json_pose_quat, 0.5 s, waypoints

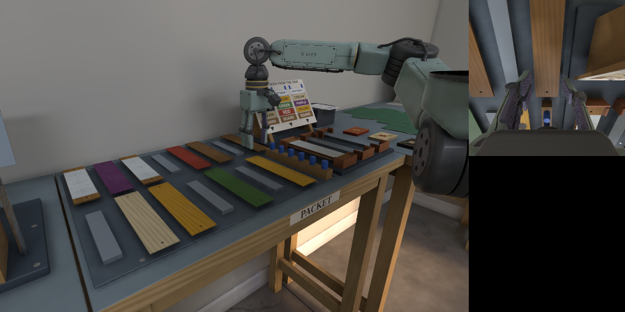R 716 -54 24, 0 0 -100, 1 -100 0, 53. Base. Camera 151 440 260, 75 -55 -36, -59 -80 -1
{"arm": {"position": [0.716, -0.054, 0.024], "rotation": [0.001, -1.000, -0.003, -0.001], "gripper": 0.053}, "base": [0.000, 0.000, 0.000]}

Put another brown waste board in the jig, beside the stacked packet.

{"arm": {"position": [0.721, -0.053, 0.014], "gripper": 0.049}}
